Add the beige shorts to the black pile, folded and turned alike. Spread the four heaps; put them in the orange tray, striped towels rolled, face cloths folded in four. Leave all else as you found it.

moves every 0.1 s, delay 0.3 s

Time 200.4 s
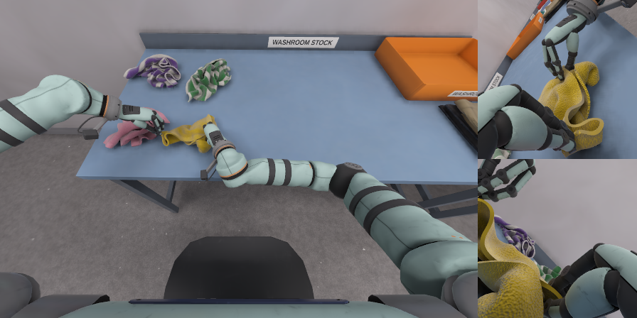C561 R474610334472574561469433567002t512529606i518544606m503541606e568597285 L434604330514599504407514467000t513466606i518459605m504458605e372555259 E500549

hold
Ri495471482
Rt507541475
hold
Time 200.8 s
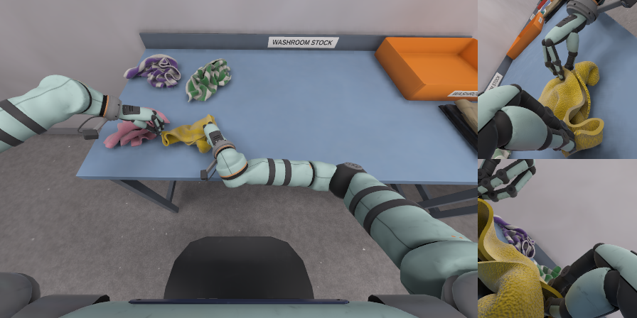C561 R474610334472574561469433567000t511531605i519543606m503540605e568597285 L434604330514599504407514467000t513466606i518459605m504458605e372555259 E500549

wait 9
R503493499498500500500
R505488499497500499500
R506487498497500498500
R506487498497500498500
R506487499496500498500
R506486499496500499500e503491506
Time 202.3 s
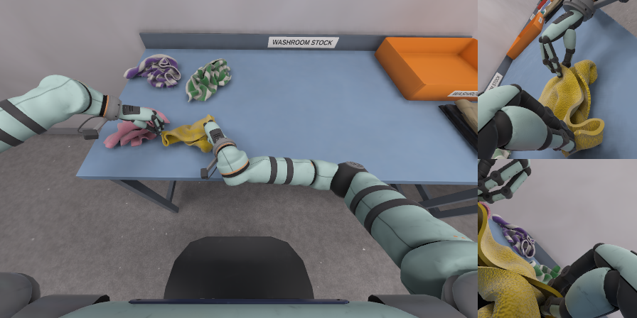C561 R475607334473576559469435569000t511531605i519543606m503540605e569596286 L434604330514599504407514467000t513466606i518459605m504458605e372555259 E500549

R506486498497500499500
R506487498497500498500
R504492499
hold
